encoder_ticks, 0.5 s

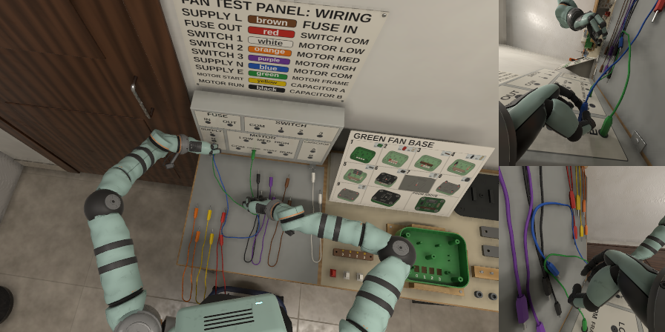R joints 86 51 -81 113 58 -37 -5, 517 12 61, 63 13 -76, -20 98 0, 10, tips 15 24 91, 15 56 92, 5 36 63. L joints 107 55 -126 64 15 57 22, 668 178 95, 46 -36 -81, 12 93 -34, 0, tips 21 -32 89, 17 -49 93, 5 -38 52. Torso joints 176. Base. Camera 223 -11 1146, 35 5 -93, 14 -99 0
3024,2627,1127,3338,2712,1625,1991,10,15,24,91,15,56,92,5,36,63,3266,2674,616,2781,2215,2691,2295,0,21,-32,89,17,-49,93,5,-38,52,176,0,0,2048

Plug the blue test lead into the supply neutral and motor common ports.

3025,2625,1125,3332,2715,1628,1987,10,16,24,91,14,56,92,5,36,63,3252,2651,616,2728,2204,2724,2299,0,20,-43,83,18,-37,85,5,-38,52,176,0,0,2048
